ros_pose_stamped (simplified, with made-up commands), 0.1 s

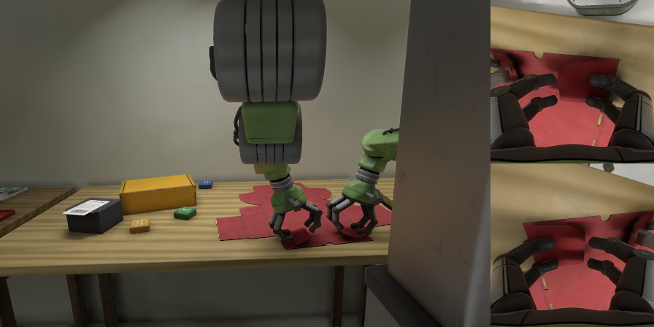R 457 -95 17, -1 33 -94, -3 94 33, 45, tips 18 -31 130, 18 30 131, -18 31 131, -18 -30 130. L 451 40 17, 1 -33 -94, -3 94 -33, 45, tips 18 30 130, 18 -31 130, -18 -30 130, -18 29 130. Base. Camera -296 272 402, 97 -11 -23, -11 -99 -3
right_pose: {position: {x: 0.4572, y: -0.0950, z: 0.0166}, orientation: {x: 0.017, y: -0.986, z: -0.167, w: 0.004}}
right_gripper: {position: 0.0451}
right_thumb: {thumb_x: 0.0185, thumb_y: -0.0307, thumb_z: 0.1304}
right_index: {index_x: 0.0184, index_y: 0.0304, index_z: 0.1308}
right_middle: {middle_x: -0.0184, middle_y: 0.0306, middle_z: 0.1309}
right_ring: {ring_x: -0.0184, ring_y: -0.0296, ring_z: 0.1304}
left_pose: {position: {x: 0.4511, y: 0.0402, z: 0.0173}, orientation: {x: -0.017, y: 0.985, z: -0.170, w: 0.003}}
left_gripper: {position: 0.0451}
left_thumb: {thumb_x: 0.0185, thumb_y: 0.0304, thumb_z: 0.1301}
left_index: {index_x: 0.0184, index_y: -0.0307, index_z: 0.1305}
left_middle: {middle_x: -0.0184, middle_y: -0.0302, middle_z: 0.1300}
left_ring: {ring_x: -0.0184, ring_y: 0.0292, ring_z: 0.1300}
base: {forward: 0.0000, left: 0.0000, turn_left: 0.000}

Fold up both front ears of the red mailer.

right_pose: {position: {x: 0.4567, y: -0.0951, z: 0.0099}, orientation: {x: 0.017, y: -0.986, z: -0.163, w: 0.003}}
right_gripper: {position: 0.0455}
right_thumb: {thumb_x: 0.0185, thumb_y: -0.0309, thumb_z: 0.1305}
right_index: {index_x: 0.0184, index_y: 0.0298, index_z: 0.1304}
right_middle: {middle_x: -0.0184, middle_y: 0.0300, middle_z: 0.1304}
right_ring: {ring_x: -0.0184, ring_y: -0.0311, ring_z: 0.1313}
left_pose: {position: {x: 0.4511, y: 0.0400, z: 0.0103}, orientation: {x: -0.017, y: 0.986, z: -0.168, w: 0.003}}
left_gripper: {position: 0.0454}
left_thumb: {thumb_x: 0.0185, thumb_y: 0.0302, thumb_z: 0.1305}
left_index: {index_x: 0.0184, index_y: -0.0300, index_z: 0.1305}
left_middle: {middle_x: -0.0184, middle_y: -0.0295, middle_z: 0.1299}
left_ring: {ring_x: -0.0184, ring_y: 0.0305, ring_z: 0.1305}
